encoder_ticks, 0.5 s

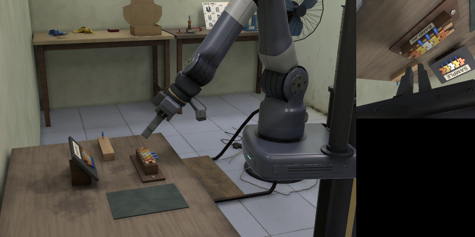R joints -28 24 116 -77 17 -71, 479 147 87, 64 0 -77, 14 98 12, 12. Torso joints 455. Camera 454 1231 490, -5 -95 -32, -100 6 0
1733,2316,3369,1174,2246,1243,12,455

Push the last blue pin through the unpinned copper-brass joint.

1826,2357,3200,1754,2413,1157,17,455
